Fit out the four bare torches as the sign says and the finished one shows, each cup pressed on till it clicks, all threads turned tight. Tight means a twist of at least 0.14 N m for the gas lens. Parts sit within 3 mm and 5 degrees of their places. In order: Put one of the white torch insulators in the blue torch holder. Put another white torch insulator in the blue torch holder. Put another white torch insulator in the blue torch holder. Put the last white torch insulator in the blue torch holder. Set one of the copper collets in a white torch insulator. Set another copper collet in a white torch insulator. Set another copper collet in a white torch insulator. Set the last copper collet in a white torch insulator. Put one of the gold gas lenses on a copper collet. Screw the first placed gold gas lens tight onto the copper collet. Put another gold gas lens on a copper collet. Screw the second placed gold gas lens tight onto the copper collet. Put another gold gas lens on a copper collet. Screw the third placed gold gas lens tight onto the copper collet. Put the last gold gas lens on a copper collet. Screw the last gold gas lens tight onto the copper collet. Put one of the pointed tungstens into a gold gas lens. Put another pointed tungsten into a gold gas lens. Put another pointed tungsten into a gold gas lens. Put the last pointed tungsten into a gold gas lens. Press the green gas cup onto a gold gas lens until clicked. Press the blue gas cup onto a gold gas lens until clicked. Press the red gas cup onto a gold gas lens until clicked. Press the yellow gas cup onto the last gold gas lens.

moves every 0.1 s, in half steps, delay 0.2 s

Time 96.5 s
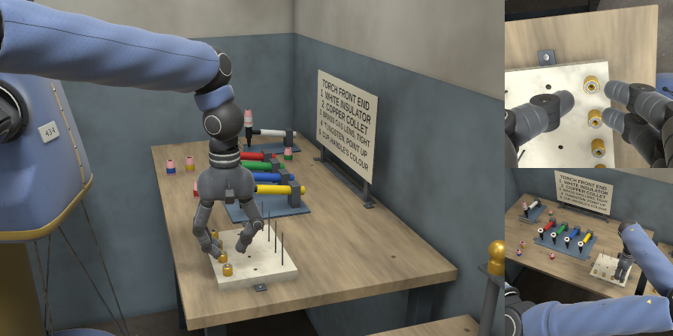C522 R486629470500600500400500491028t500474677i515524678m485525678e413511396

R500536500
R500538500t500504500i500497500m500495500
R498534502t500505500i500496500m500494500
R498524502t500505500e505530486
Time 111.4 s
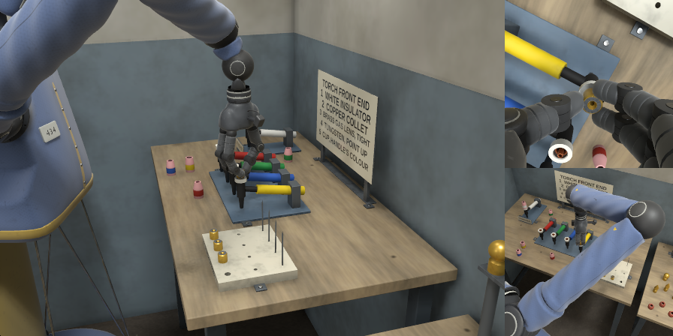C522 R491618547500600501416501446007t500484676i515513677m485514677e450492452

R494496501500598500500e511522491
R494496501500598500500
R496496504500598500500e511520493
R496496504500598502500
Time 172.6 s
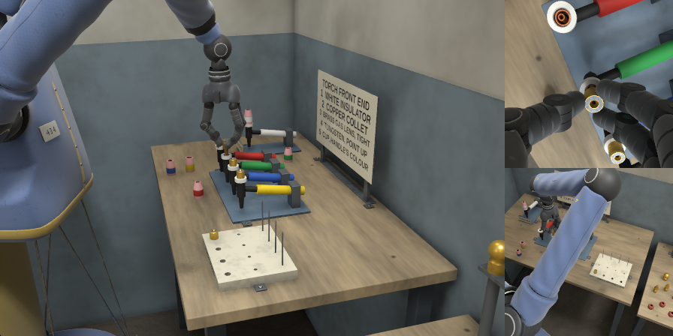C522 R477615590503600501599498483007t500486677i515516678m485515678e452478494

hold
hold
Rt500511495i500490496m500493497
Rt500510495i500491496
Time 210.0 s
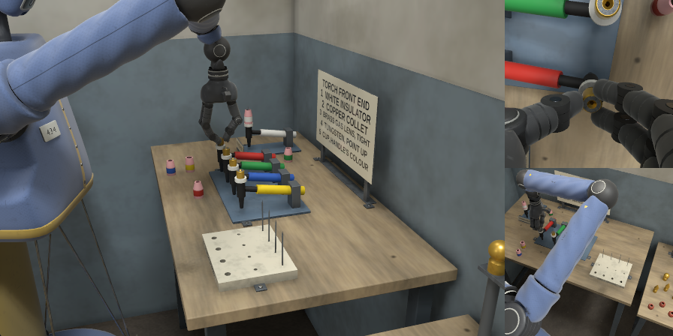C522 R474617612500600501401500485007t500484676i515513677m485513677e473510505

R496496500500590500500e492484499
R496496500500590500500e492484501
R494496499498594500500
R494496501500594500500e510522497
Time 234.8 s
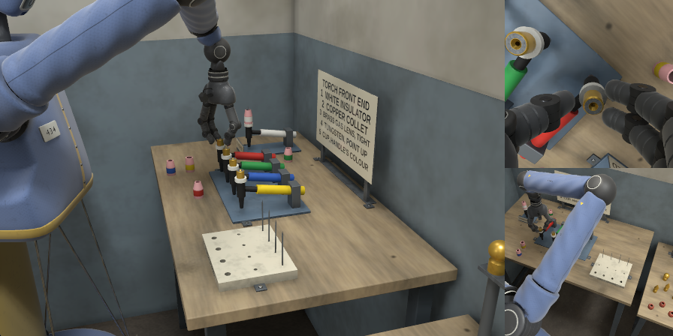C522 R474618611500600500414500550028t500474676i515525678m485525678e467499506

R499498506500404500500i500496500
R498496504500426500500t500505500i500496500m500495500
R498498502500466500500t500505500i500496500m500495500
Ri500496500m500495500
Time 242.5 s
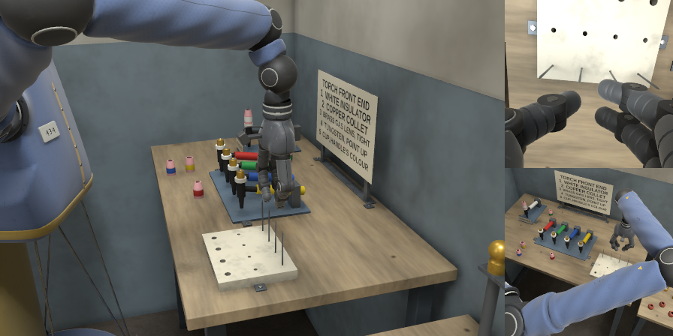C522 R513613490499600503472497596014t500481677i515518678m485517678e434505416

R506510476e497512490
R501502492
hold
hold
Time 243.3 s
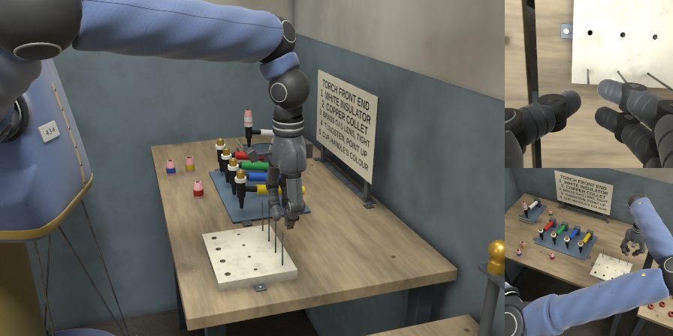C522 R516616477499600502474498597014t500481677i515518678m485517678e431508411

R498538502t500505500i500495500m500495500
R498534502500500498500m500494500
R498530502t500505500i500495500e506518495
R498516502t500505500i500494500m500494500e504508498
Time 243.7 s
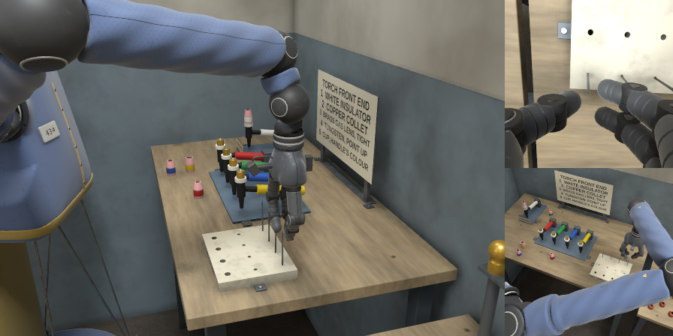C522 R516625477499600502474498597011t500483677i515516678m485516678e434514410

Rt500505500i500495500m500494500
Rt500505500i500494500
Rt500503499i500498499m500497499
Rt500505498i500495498m500496498
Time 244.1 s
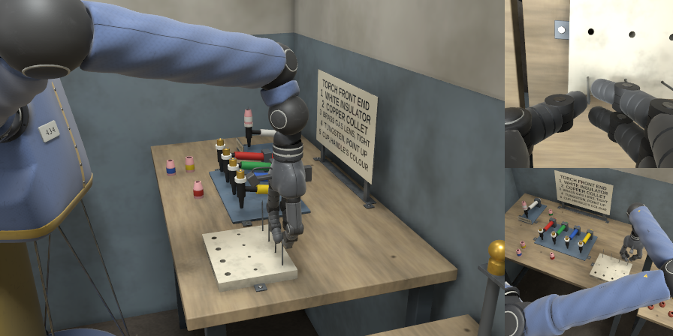C522 R516629478499600502474498597000t500489677i515510678m485509679e434514410

Rt500505498m500496498
hold
hold
hold
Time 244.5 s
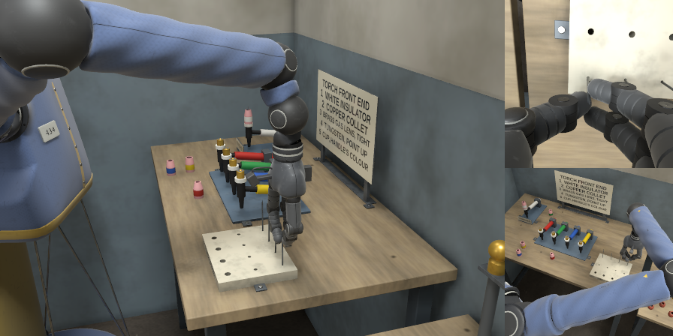C522 R516629477500600502474498597000t500491676i515508678m485506677e434514410

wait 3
R500496502
hold
R498496502
hold
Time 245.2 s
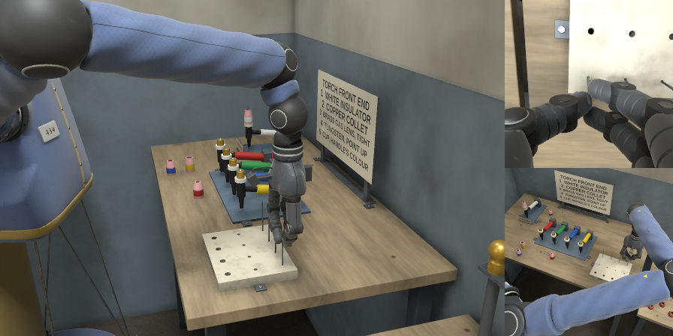C522 R516629477500600502474498597000t500492676i515508678m485505677e434514410

R498494502
R498480502
R498462502
R498438502
R497420506e485466509
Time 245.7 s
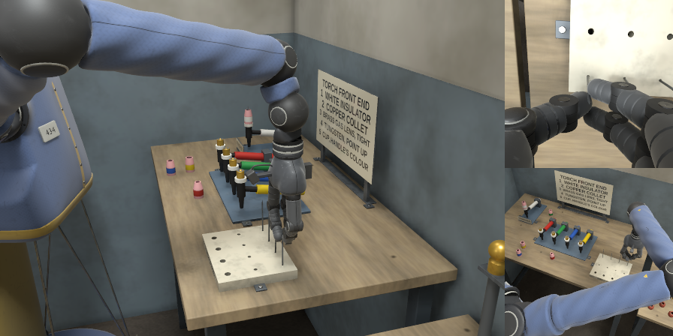C522 R516625477500600502474498597000t500492676i515508678m485505677e433513410

R494404520e486456519
R489396533e488448527
R483402555e486428545
R478416572e492428551
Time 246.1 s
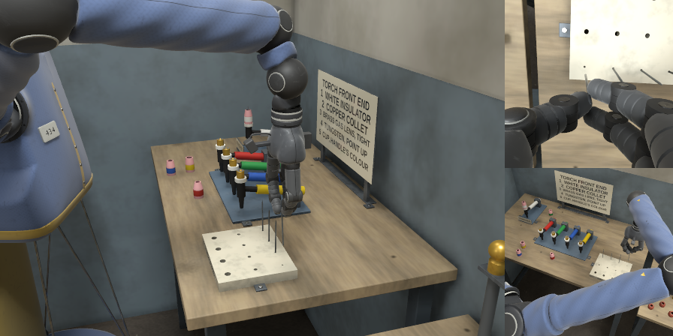C522 R515606481500600502474498597000t500492676i515508678m485505677e429503413

R472432588e495432558
R470444594e497436560
R468456598e503452556
R467464602e514472547
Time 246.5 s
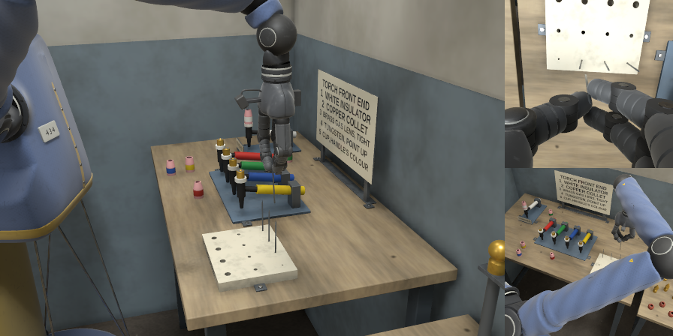C522 R510591498500600502474498597000t500492676i515508678m485505677e427487426

R467474606e522484546
R465480607e526486548
R465488609e528490551
R465492609e530492553
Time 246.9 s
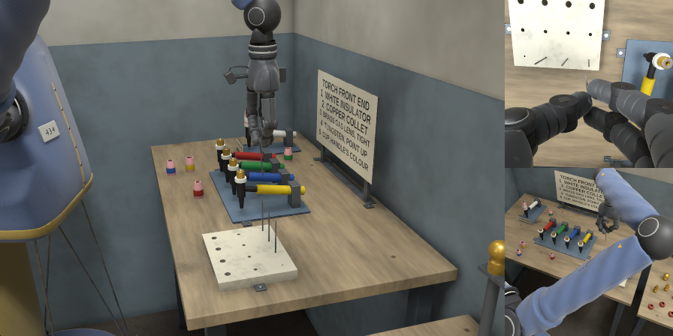C522 R505586517500600501474499597000t500492676i515508678m485505677e430482435

R465500603e532498553
R468506596e532502549
R476514572e529508535
R484516547
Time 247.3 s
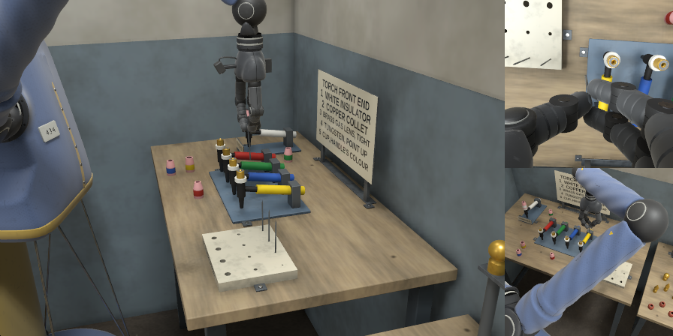C522 R497586542500600501474499597000t500492676i515508678m485505677e437478450

R492510519
hold
R498498502
hold
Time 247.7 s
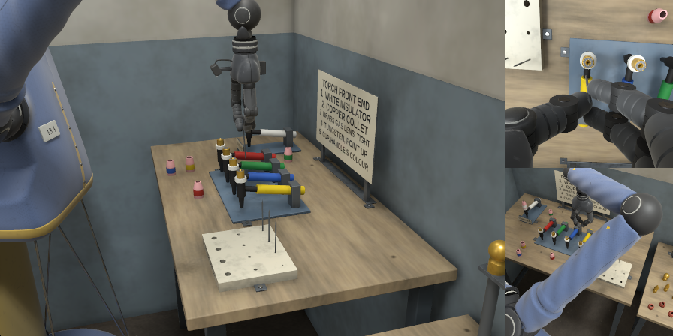C522 R495588548499600502474498597000t500492676i515508678m485505677e440479453

hold
hold
R490510499502500502500
R482524496503500506500
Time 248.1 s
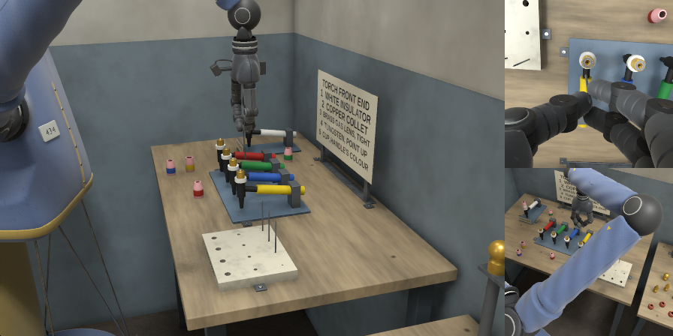C522 R495588548499600502474498597000t500492676i515508678m485505677e440480453

R484532497
R490528499
R494524503
R496522504
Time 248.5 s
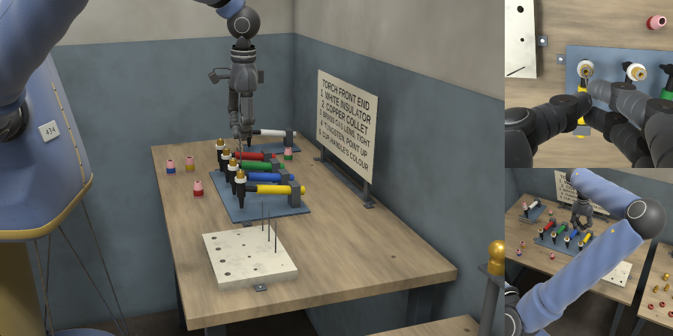C522 R493594547497600504474495597000t500492676i515508678m485505677e442483450

R498526502e512514499
R500530500e512514499
R498534502e516520497
R498538502e518524498
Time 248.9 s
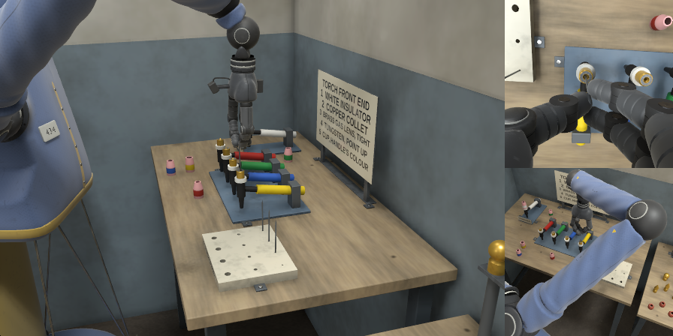C522 R492601547497600504474496597000t500492676i515508678m485505677e445486450

R498538502e518524498
R498534502e516524497
R496526502e512518497
R498518502
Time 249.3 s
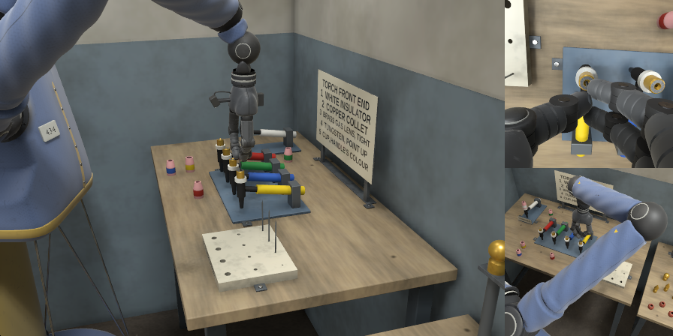C522 R493609547496600504474496597000t500492676i515508678m485505677e448490450

hold
R498500504
hold
hold
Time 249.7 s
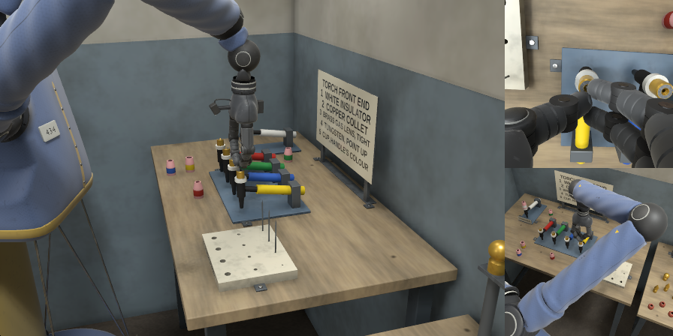C522 R492612547497600504474495597000t500492676i515508678m485505677e449492450

Rt500502499i500497499
Rt500501500i500499500m500499500
Rt500499500i500501500m500501500
Rt500498500i500502500m500503500
Rt500497500i500504500m500504500
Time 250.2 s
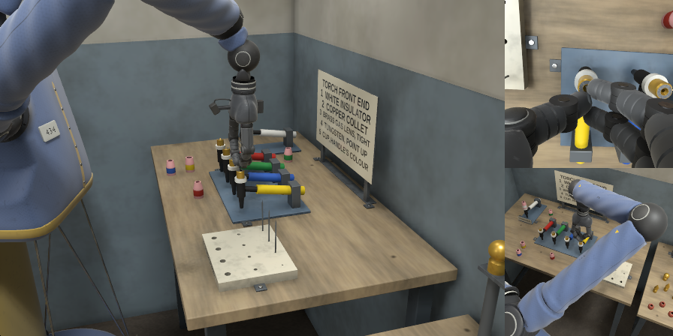C522 R492612547497600504474495597000t500491676i515508678m485505677e449492450

Rt500495500i500505500m500505500
Rt500491500i500508500m500509500
Rt500493500
Rm500507501
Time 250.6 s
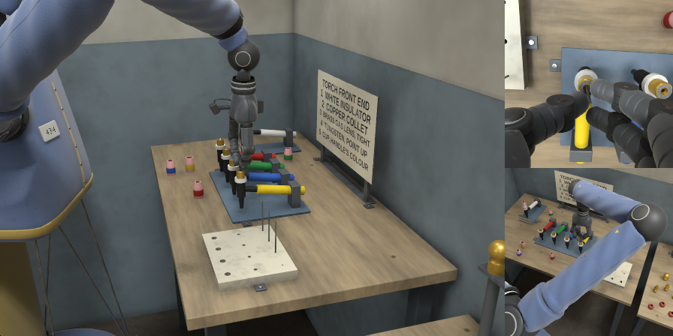C522 R492612547497600504474495597001t500487676i515512678m485510677e449492450

hold
R498494502
R498482502
R498466502
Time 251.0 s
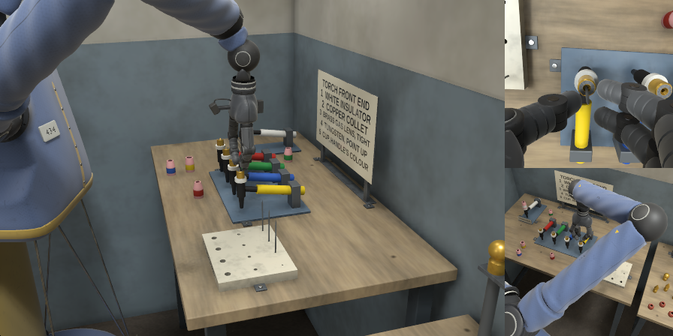C522 R492612547497600504474495597013t500481676i515517678m485517678e449492450

R498446502
R500436498e476472498
R506444482e473476490
R513462461e476488476
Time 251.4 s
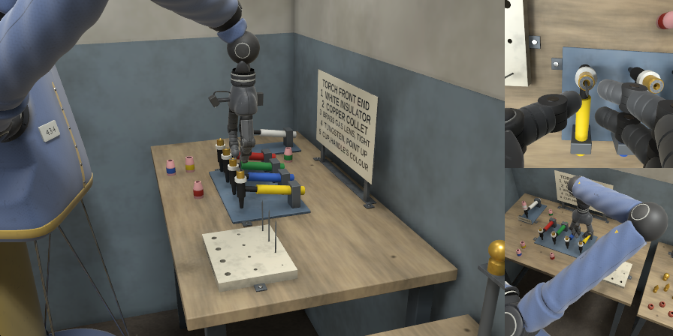C522 R492603547497600504474495597014t500481676i515518678m485517678e445487449

R524484434e477502460
R531502414e478512450
R532514404498500498500e479518446
R532520404e482520448
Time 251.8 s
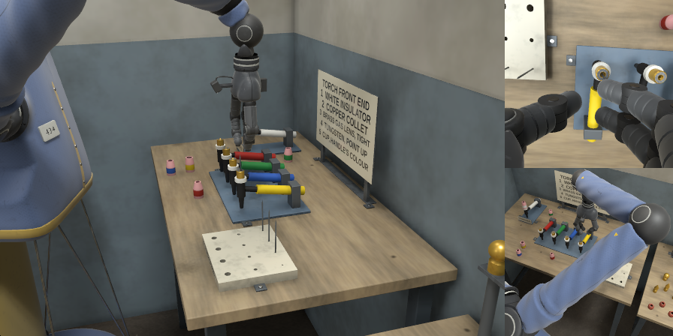C522 R496597536497600504474495596014t500481676i515518678m485517678e439486441

R532524408e484524450
R534528411498500498500e488526455
R534532409e488528455
R532536410496500496500
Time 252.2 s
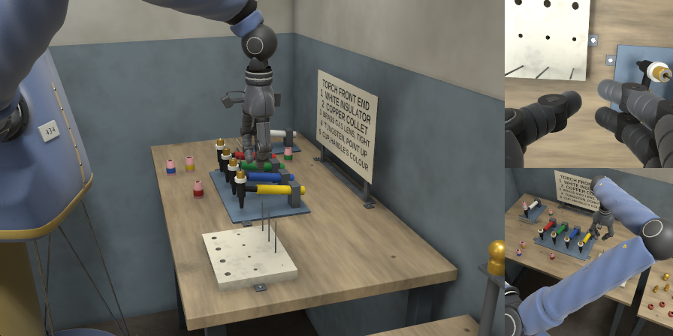C522 R503602518497600504474496596014t500481676i515518678m485517678e436489433

R529540416
R524540426
R519534447
R511526469e501516488
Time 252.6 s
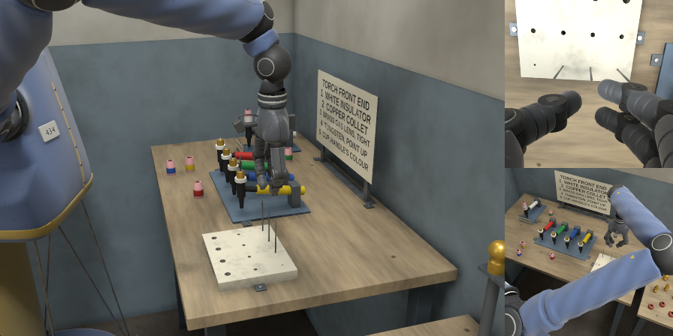C522 R510610498499600503474497597014t500481676i515518678m485517678e433496423

R503512490
R498502500
hold
hold
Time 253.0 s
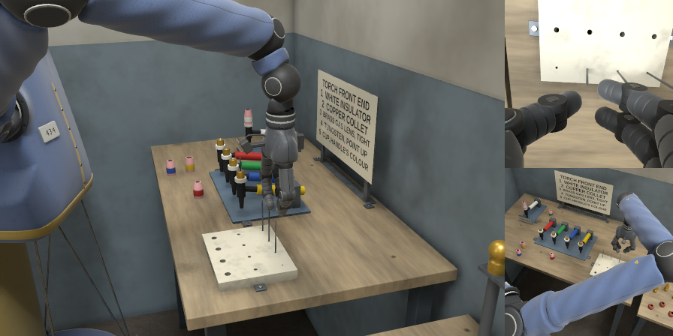C522 R513616490499600503474497597014t500481676i515518678m485517678e433499420

R500514500
R500532500
R500540500
R498538502t500504500i500496500m500496500e515536487
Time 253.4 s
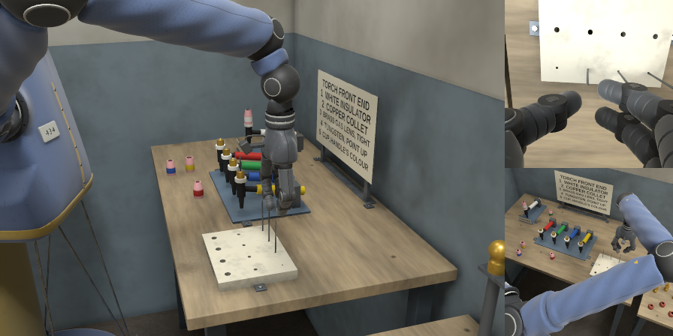C522 R513618490499600502474498597014t500481676i515518678m485517678e434501419

R496534502t500505500i500495500m500495500e515536487
R496530502i500495500m500495500
R498516504t500505500i500495500m500495500
Rt500505500i500495500m500495500
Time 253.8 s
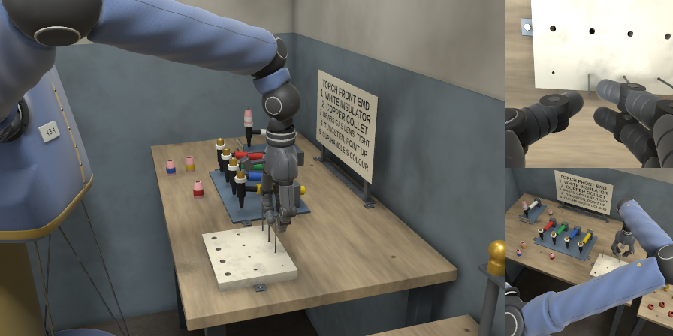C522 R513627490499600502474498597007t500485676i515514678m485514678e437507418

Ri500495500m500495500
Rt500501500i500499500m500498500
Rt500504499i500496499m500496499
Rt500505498i500496498m500496498
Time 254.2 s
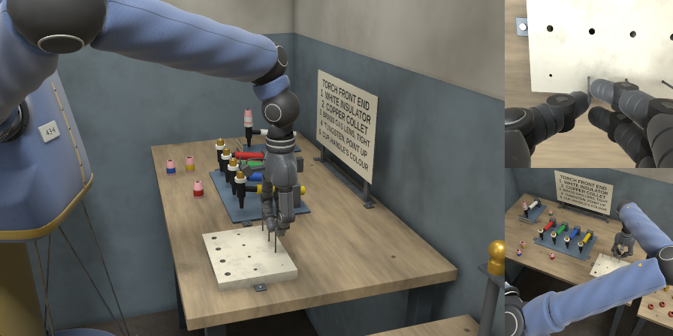C522 R513629490499600502474498597000t500490676i515509678m485509678e437507418

hold
Ri500496499m500497499
Ri500496499
hold
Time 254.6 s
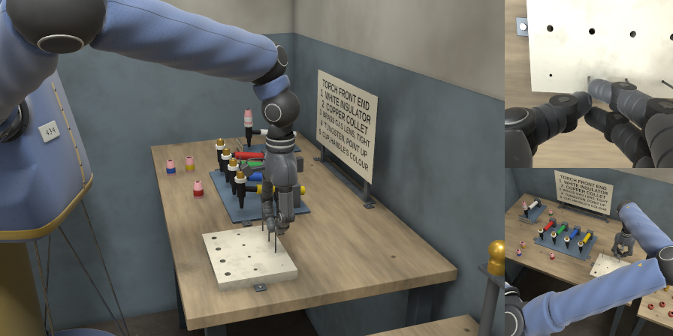C522 R513629490499600502474498597000t500492676i515508678m485506677e437507418

hold
R500482502
R500464502
R498442502
R498428504e482468504
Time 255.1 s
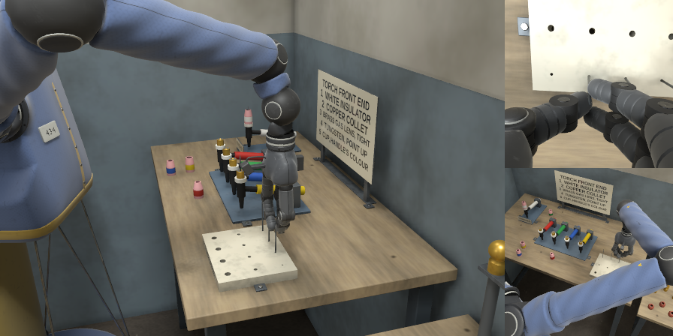C522 R513627490499600502474498597000t500492676i515508678m485506677e437507418

R495412514e481458514
R490404525e482454521
R486404543e488456527
R483412559t500504499e495458534
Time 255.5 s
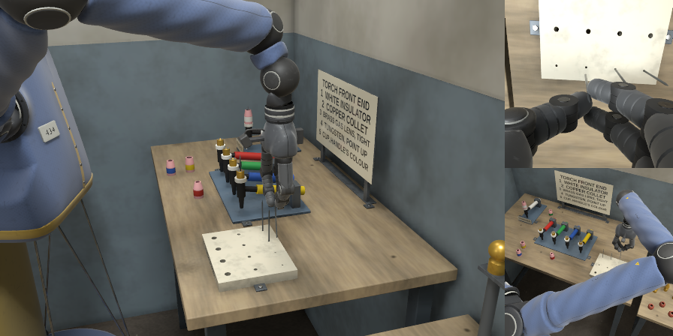C522 R512608492500600503474497597000t500492676i515507678m485506677e432497420

R478424572e501462540
R475434580e504464543
R473442586t500503499e508468545
R470448592e501456556
